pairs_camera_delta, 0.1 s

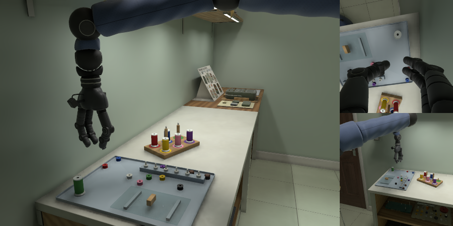R -237 90 815, 1 97 26, -82 -14 55, 33, tips 0 -28 177, 15 27 178, -15 27 178. Base. Camera 450, -1 -97 -26

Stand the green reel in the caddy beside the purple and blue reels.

position x=-27 y=+23 z=-35 rotation rx=-0.1 ry=-0.1 rz=+0.2 index index_x=+0 index_y=+0 index_z=+0 middle middle_x=+0 middle_y=-1 middle_z=+0
